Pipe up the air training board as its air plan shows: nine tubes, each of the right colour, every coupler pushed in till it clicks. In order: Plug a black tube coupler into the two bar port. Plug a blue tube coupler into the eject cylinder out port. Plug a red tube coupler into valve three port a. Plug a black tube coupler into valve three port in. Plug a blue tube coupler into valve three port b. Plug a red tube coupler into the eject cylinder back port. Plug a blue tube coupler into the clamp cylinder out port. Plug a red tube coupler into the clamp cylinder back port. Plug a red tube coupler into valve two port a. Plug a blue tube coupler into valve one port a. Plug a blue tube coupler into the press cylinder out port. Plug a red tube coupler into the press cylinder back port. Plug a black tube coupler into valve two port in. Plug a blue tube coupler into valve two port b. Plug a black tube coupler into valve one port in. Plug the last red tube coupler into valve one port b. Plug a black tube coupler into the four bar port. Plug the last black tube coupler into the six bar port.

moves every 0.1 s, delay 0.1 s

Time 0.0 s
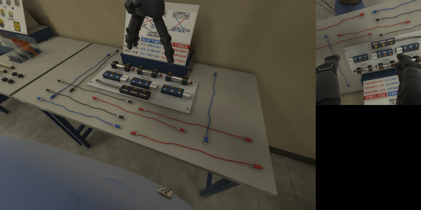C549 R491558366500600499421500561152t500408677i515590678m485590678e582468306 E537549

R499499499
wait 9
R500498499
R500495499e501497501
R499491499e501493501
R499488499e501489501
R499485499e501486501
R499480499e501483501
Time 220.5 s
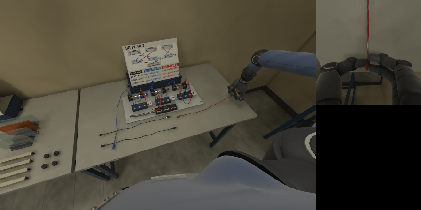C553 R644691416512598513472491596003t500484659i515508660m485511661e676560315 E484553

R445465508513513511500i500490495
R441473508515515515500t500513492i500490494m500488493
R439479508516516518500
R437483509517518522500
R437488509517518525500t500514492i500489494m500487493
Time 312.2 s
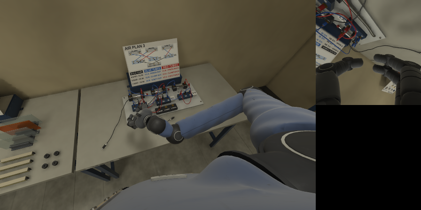C553 R463667357447560561453539421024t500476658i515522660m485522660e614624354 E484553

R496498492503493493500e507480509
R496500491503493493500e507483507
R496501491503493492500e507487504
R495500491503493492500e508493499
R496501491503493494500e508503493
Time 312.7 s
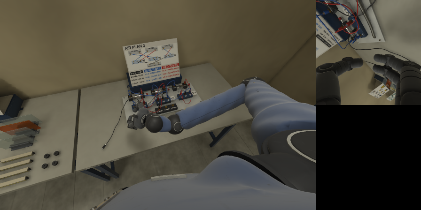C553 R460666355449563558471551419024t500476658i515522660m485522660e614615360 E484553

R498503492502493495500e509512488
R498503492502494495500e505517487
R499501495502494494500e499520487
R498502496502494494500e492523488
R497503497502495494500e487523491
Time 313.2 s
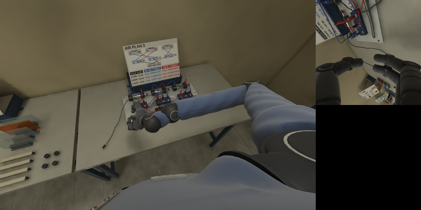C553 R459666353449565556486558419024t500476658i515522660m485522660e614620357 E484553

R497503497502495494500e481517498
R497502497502495494500e476509507
R497502498502495494500e472502513
R497502498502495494500e470494517
R496502498503494492500e466485524
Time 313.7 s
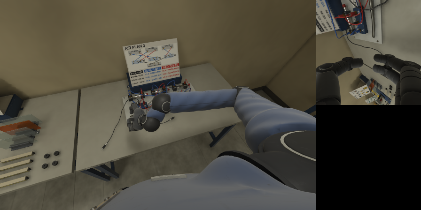C553 R458666352449568553500562421024t500476658i515522660m485522660e603627358 E484553

R494501497503492491500e464481526
R493501497503491490500e466480525
R493501496503491490500e467470528
R493500496503491490500e468456533
R491500494503488488500e466449533
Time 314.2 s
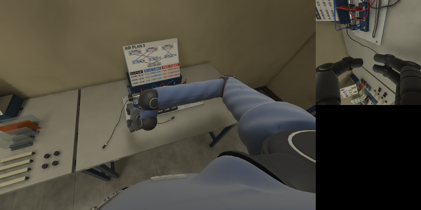C553 R455667350451571550521565427024t500476658i515522660m485522660e586618370 E484553

R485500490502483484500e460447531
R480500487501479481500e454447527
R469502480492482480500e444453522
R458505472482487480500e437466513
R450509467477491481500e434465509
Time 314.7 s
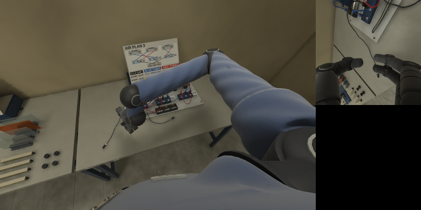C553 R446669344460584536559554440024t500476658i515522660m485522660e560592385 E484553

R447514465474494481500e428452507
R448521466476496483500e427447502
R452529469479496487500e436467494
R460536474484497491500e452503488
R471539480488498494500e469526487
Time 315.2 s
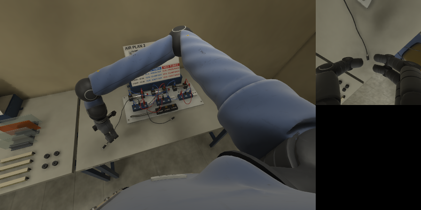C553 R422680326488599496576507435024t500476658i515522660m485522660e521570386 E484553

R481539486493499497500
R489535491
R493528494499500501500
R497521496
R498512498
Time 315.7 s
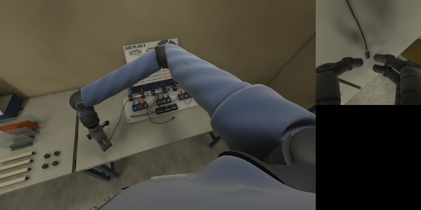C553 R413699320495599485577494436024t500476658i515522660m485522660e509583380 E484553

hold
R499500499
hold
hold
R500501499
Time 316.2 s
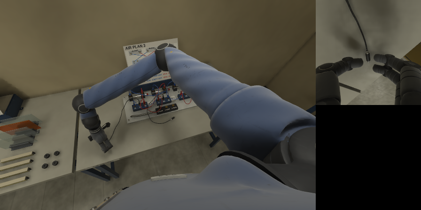C553 R413703320494599484577494436024t500476658i515522660m485522660e509585380 E484553

R500503500
R501503501500499500500
R502503501
R502504501501499501500
R502504502501499501500
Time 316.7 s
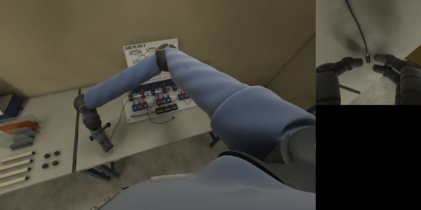C553 R413704320494599484577494437024t500476658i515522660m485522660e510586380 E484553

R502504501500499500500
R501504500
R500504499
R500504499
R500505499
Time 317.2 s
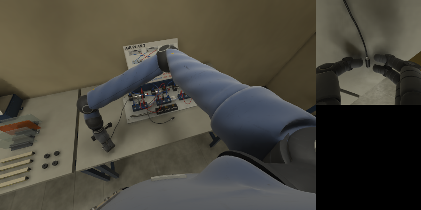C553 R414707321494599485578495438024t500476658i515522660m485522660e511587380 E484553

R499505499
R499505498
R500499499
Ri500501502
R499499499
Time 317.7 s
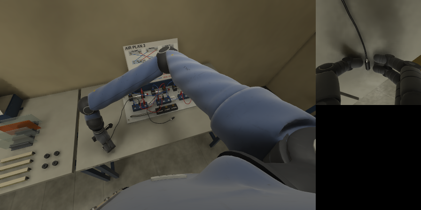C553 R414709322494599485578495438024t500476658i515522659m485522660e511588380 E484553

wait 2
Ri500501501
hold
R499499498
R498499498
hold
Ri500501501
hold
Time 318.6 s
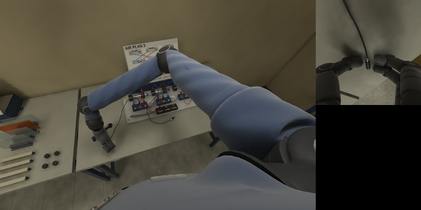C553 R414709321494599485578495438025t500476658i515523660m485522660e511588379 E484553

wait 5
Rt500505500i500495500m500495500
hold
Ri500495500m500495500
Rt500503500i500495500m500495500
Rt500503500i500495500m500495500
Rt500503500i500495500m500495500
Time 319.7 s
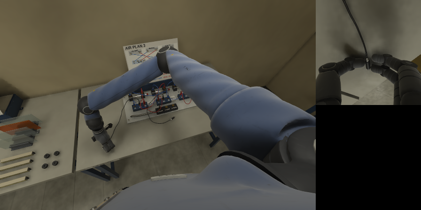C553 R414709321494599485578495438012t500481658i515516660m485516660e511588379 E484553

R500500499t500504500i500495500m500495500
Rt500499500i500495500m500498500
R499501499i500495500m500500499
Ri500495500
R499501499i500496501m500501500
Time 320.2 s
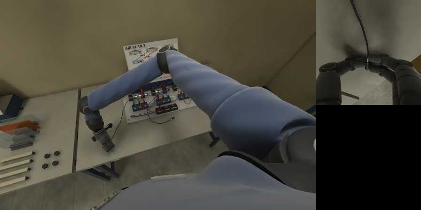C553 R414709321494599485578495438006t500482659i515509659m485512660e511589380 E484553

Rt500503499i500499500m500498500
Rt500505498m500497499
R500502499
Rt500505498i500499499m500496498
R500501499
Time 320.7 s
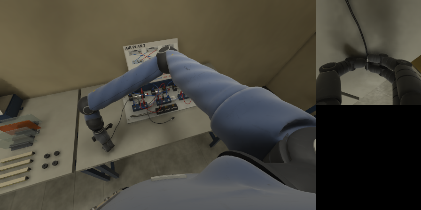C553 R414709321494599485578495438005t500483658i515507659m485512660e511589379 E484553

Rt500505498i500498499
Rt500505498m500495498
hold
hold
Rt500506498i500496499m500494498
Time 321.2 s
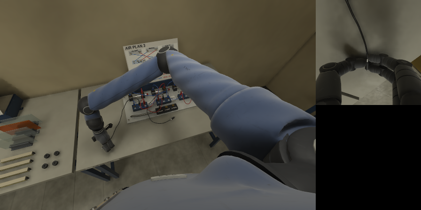C553 R414709321494599485578495438004t500483658i515508659m485512660e511589379 E484553

Rt500507497m500494497
hold
R500498499t500508497i500495498m500493497
R500489499
R502478500t500509495i500493496m500492496
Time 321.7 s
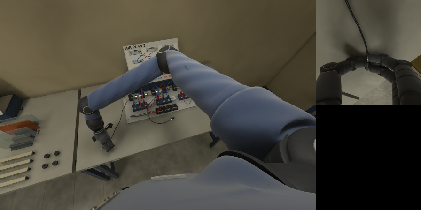C553 R414708321494599485578495438003t500484658i515508660m485511660e511588380 E484553

R506466503500502500500
R512458507500507501500t500510495i500492496m500491496
R520453514500518503500
R528455518500528505500t500511494i500491496m500490495
R532462521498534506500
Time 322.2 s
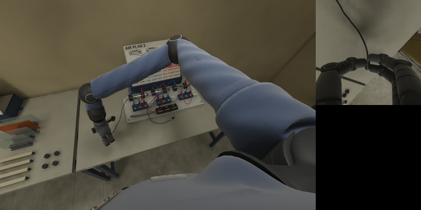C553 R421688326488598487565498424003t500484659i515508660m485511661e522579385 E484553

R531472520497536506500t500513493i500490495m500489494e566497509
R528480518495536507500e566503504
R526484517494536508500t500514492i500489494m500488494e567509499
R526488517493536509500e570513495
R525490516492536510500t500515491i500488493m500486493
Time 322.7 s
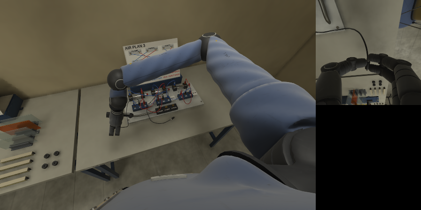C553 R436675337468595495503495400002t500485659i515507660m485511661e556578389 E484553

R525493515490535510500
R524494515489534511500
R523495515487533512500
R523495515486532513500e570519471
R523496514485531513500e569517468
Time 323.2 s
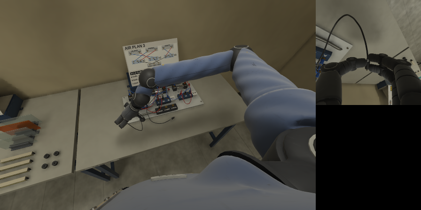C553 R449671347449586503445470422002t500485660i515507660m485511661e592588381 E484553

R522497514484531514500e567517464
R522498514483530515500
R522498514482529515500
R522499514481528516500
R522499514480527517500
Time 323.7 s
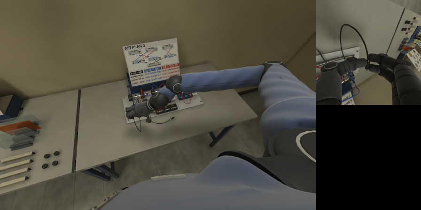C553 R460670356433573511426436478002t500485660i515507660m485511661e624596363 E484553

R522499514479525517500
R522500515478524517500e544502460
R522501515478523518500e539499462
R523501516477523519500e536497464
R524501516476521520500
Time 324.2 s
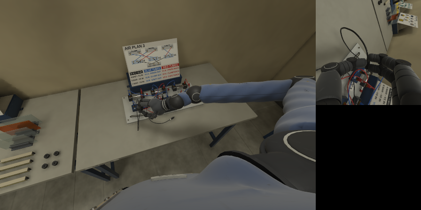C553 R472670365420557519453421539002t500485660i515507660m485511661e647599343 E484553

R524501516475520520500
R525502517474518520500
R526503517474517521500
R529505519473516521500
R530505521473514522500
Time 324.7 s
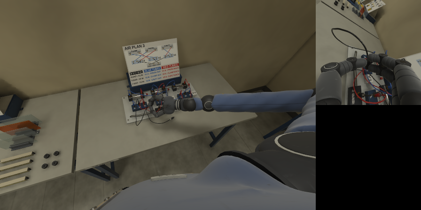C553 R487670375411537526501445584002t500485660i515507660m485511661e661597327 E484553

R534507525472512522500
R537510526474510521500e509499486
R537514526479508517500
R533519524485505512500
R524523518492503507500
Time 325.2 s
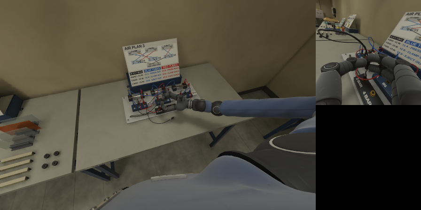C553 R506676390407518530530495595002t500485660i515507661m485511661e666596319 E484553

R515525511497501503500
R507522505
R502516501t500513493i500490495m500488494
R499508499t500512493i500491495m500489494
R499502499
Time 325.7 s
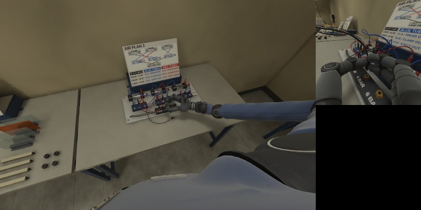C553 R512687394406515531531501595002t500485660i515507661m485511662e664602317 E484553

hold
hold
hold
hold
hold
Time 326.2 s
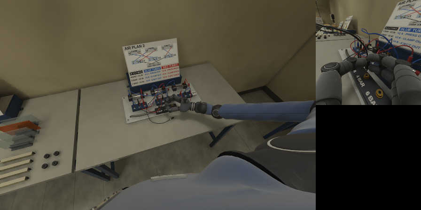C553 R512688395406516531531501595002t500485660i515507661m485511662e664603318 E484553

R499497499
hold
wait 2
R499500498
R499502498501500500500
R500504498502500500500
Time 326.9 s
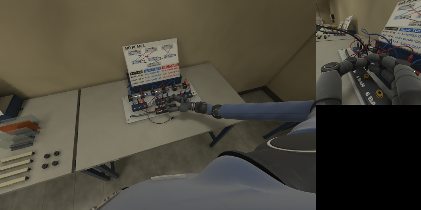C553 R512687394406516531531501595002t500485660i515507661m485511662e664603318 E484553

R500504498502500500500
R500504498502500499500
R500504498503500499500
R500504499
R500504499
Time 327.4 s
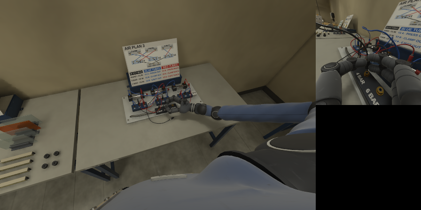C553 R512690394406515531531497595002t500485660i515507661m485511662e664604317 E484553

R499504499
R499504498e497502503
R499504498t500513492i500490494m500488493
R499505499t500514491i500489493
R499506498t500515490i500488492m500486492
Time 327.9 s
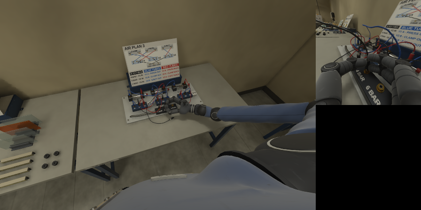C553 R512693394406515531531496595002t500485660i515507661m485511662e662606318 E484553

R499507498t500516490
R500509498
R500508498
R499499499500500500500
hold
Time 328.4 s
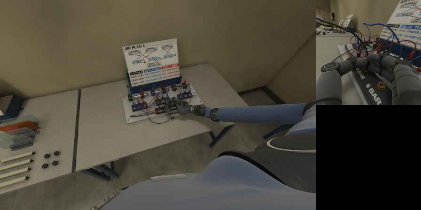C553 R512695395406514531531496595002t500485660i515507661m485511662e662607319 E484553

R499499499
hold
hold
hold
hold
Rt500512492i500491494m500489493
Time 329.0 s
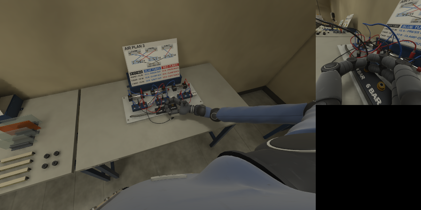C553 R513694394406514531531496595002t500485660i515507661m485511662e662607318 E484553

Rt500503496i500503497m500499496
Rt500493500i500513499m500509498
Rt500491499i500514500m500511499
R500498499t500490501i500513501m500511501
Rt500496500i500506501m500505501
Ri500502500
hold
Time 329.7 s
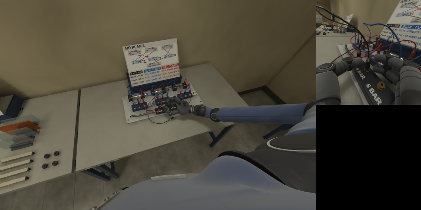C553 R513695394406514531531496595025t500475659i515522660m485523660e662607318 E484553

hold
hold
hold
hold
R507498496
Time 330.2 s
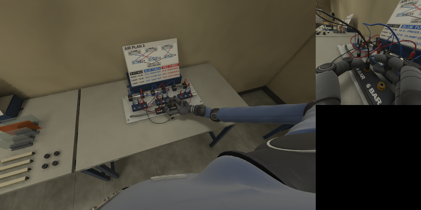C553 R513694394406514531531496595024t500476659i515522660m485523660e662607318 E484553

R517496493
R529492489
R539488485
R547484482
R552480481500499500500
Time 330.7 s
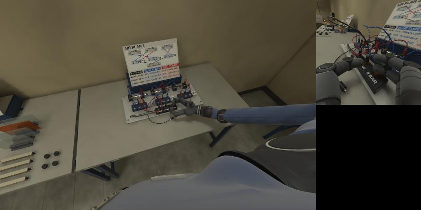C553 R525692390406515532531496595024t500476659i515522660m485523660e669599313 E484553

R541467483501500496500
R521450488503500490500
R498451490507499480500
R482464486510498470500
R474480483510496465500
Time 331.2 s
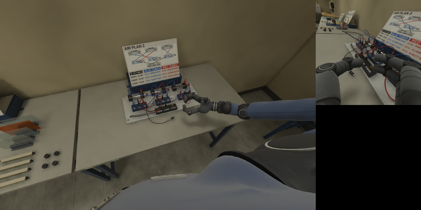C553 R541673383410528533530486594024t500476659i515522660m485523660e680571303 E484553

R475491482509494464500
R478500485507493465500
R482506488505492468500e484521530
R484509490503491470500
R486511492502491471500
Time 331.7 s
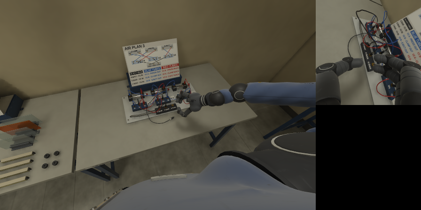C553 R530671375438571533502459591024t500476659i515522660m485523660e679570309 E484553

R487512494501491474500
R489513495499492475500
R491515496498492476500
R491517497498491477500
R492517497497492478500e439521556
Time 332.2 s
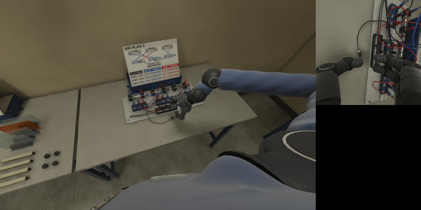C553 R525679372471592527468463587024t500476659i515522660m485523660e658588335 E484553

R493517496497493481500e444511549
R494516497497495485500e455499540
R495515497497496488500e462486536
R495515497497496488500e461477538
R496517497497497489500e462477534
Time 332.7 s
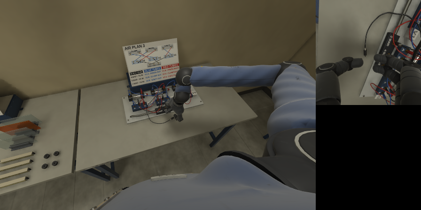C553 R524688370495597522447479582024t500476659i515522660m485523660e634590359 E484553

R497523497497498492500e471483524
R498527498498499496500e481487515
R499524498e488489509
R499515498e493491505
R500507498500500500500e499494502
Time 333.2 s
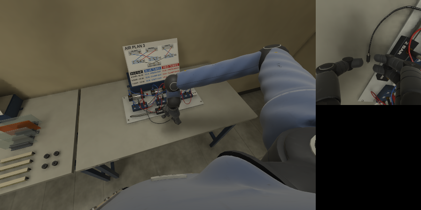C553 R523701370506598519442488581024t500476659i515522660m485523660e619581371 E484553

hold
hold
hold
hold
hold
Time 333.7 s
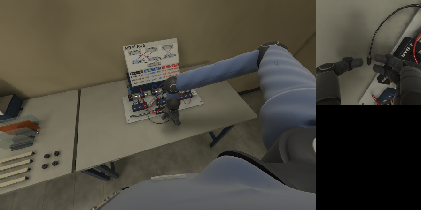C553 R523703370506598519442488581024t500476659i515522660m485523660e617580372 E484553

hold
hold
hold
R499500499500499500500
R499502500500498500500e502495500
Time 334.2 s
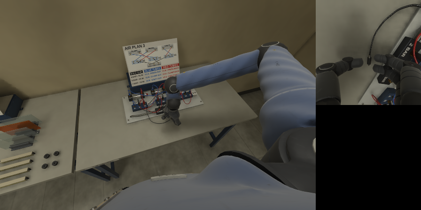C553 R523703370506598519442488581024t500476659i515522660m485523660e617580372 E484553

R499503501500497500500e501492501
R499503502500495500500e501491501
R500504501500495500500e505495499
R500503502500495500500
R500503501500496500500
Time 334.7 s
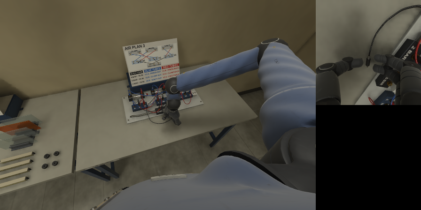C553 R523705371505598519437488576024t500476659i515522660m485523660e617577373 E484553

R500504500501497501500
R500504500
R499504499500500500500
R499504499
R499504498
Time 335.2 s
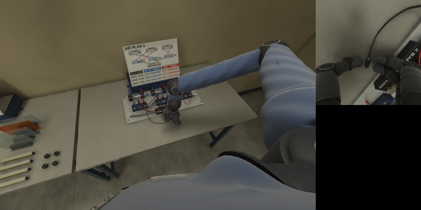C553 R523708372503598519433488573024t500476659i515522660m485523660e618578372 E484553

R499504498
R500498499
R499497499
hold
hold
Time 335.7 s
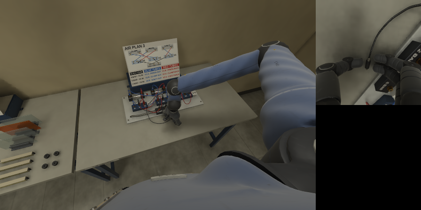C553 R523709372504598519433488574024t500476659i515522660m485523660e618579372 E484553

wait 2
Rt500503500i500497500m500497500
Rt500506500i500495500m500495500
Ri500495500m500495500
Rt500504500i500495500m500495500
Rt500503500i500495500m500495500
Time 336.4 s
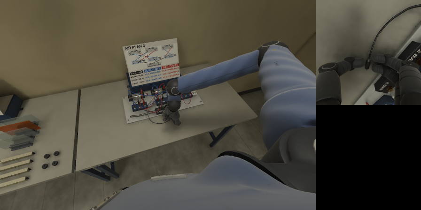C553 R523709372503598519433488574015t500481659i515518660m485519660e618579372 E484553

Rt500503500i500495500m500495500
Rt500503500i500495500m500494500
Rt500504500i500495500m500494500
Rt500501500i500495500m500494500
R500500499t500499499i500494499m500500499
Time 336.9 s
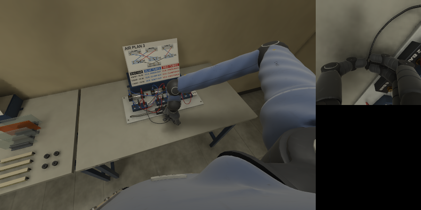C553 R523709372503598519433488574005t500485659i515512661m485512661e618579372 E484553

Ri500494499
Rt500503498i500498499m500497498
R499500498t500505498i500498498m500495498
hold
R499500499t500505498m500495498
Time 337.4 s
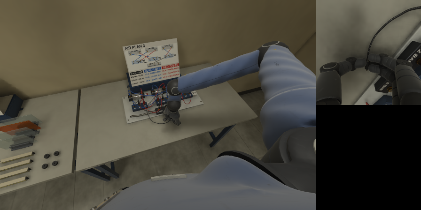C553 R523709372503598519433488574004t500484659i515509660m485511660e618579372 E484553

Rm500494498
R499501499t500506498
hold
R499500499t500507497i500496498m500493497
hold
hold
